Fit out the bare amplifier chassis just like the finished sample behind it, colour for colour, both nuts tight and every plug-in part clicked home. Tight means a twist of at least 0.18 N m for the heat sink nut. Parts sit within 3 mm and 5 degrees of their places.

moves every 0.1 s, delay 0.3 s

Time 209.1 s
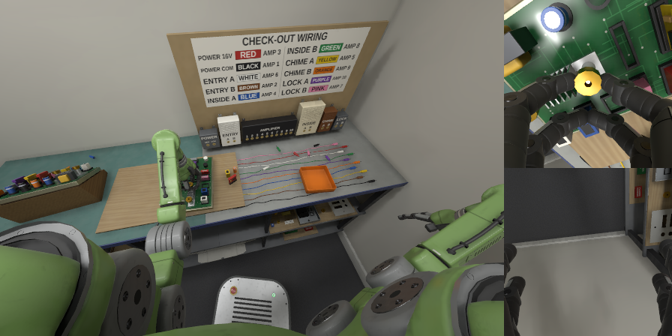C552 R636648290500600500489500599126t518426647i518574647m482574647r482426647e572609254 L429661350507600495555500583018t519517647i518482647m482494642r482506643e439621280

hold
L499500499500499500500t500488495i501516494m500505497r500495497
L499500499500498500500t500496498i500506498m500502499r500498499
L500500499500495500500t500501500i500499500m500499500r500501500
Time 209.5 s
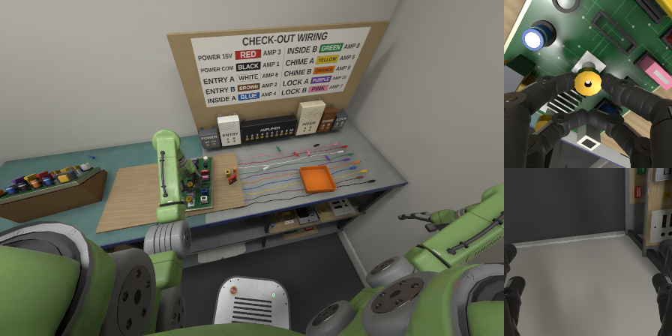C552 R636648290500600500489500599126t518426647i518574647m482574647r482426647e572609254 L429660349506600494570500571018t519517647i518482647m482494642r482506643e439621281

L500500500500489500500t500501500m500499500r500501500
L501499502500477499500t500501500i500498500m500498500r500502500
L502499504500464499500t500502500i500498500m500498500r500502500
L502500505500454500500t500505499i500495499m500492501r500508501
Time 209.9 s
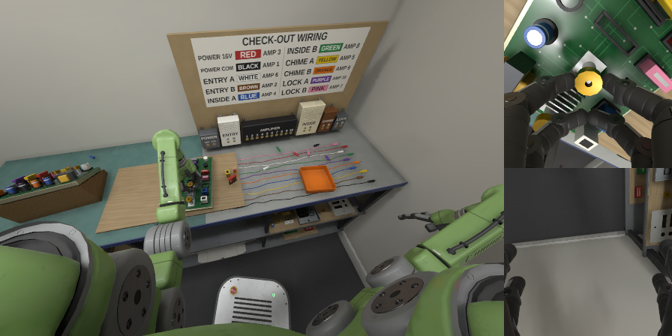C552 R636648290500600500489500599126t518426647i518574647m482574647r482426647e572609254 L429661349506600494563500577022t519519647i518481647m482493642r482508643e439621280

L501500506501448500500t500504500m500489503r500511503
L500500506501446500500t500502500i500498500m500489503r500511503
L498499507500445500500m500492503
L496499506500445500500t500499500m500495502r500505502
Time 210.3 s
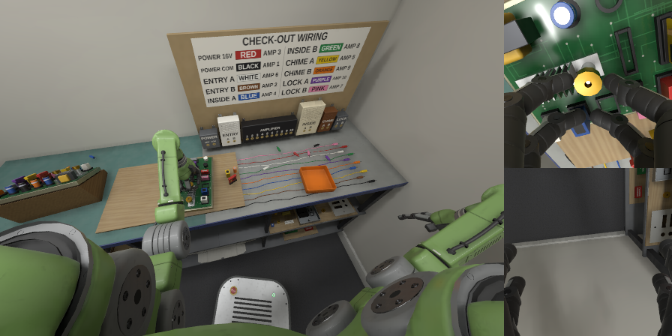C552 R636648290500600500489500599126t518426647i518574647m482574647r482426647e572609254 L430661352509600500502500600031t519524647i518477646m482487643r482514644e439619279

L494499505500445500500i500501500m500497501r500503501
L494500504500445500500
L493500503500445500500m500498500
L492499501501445500500m500499500
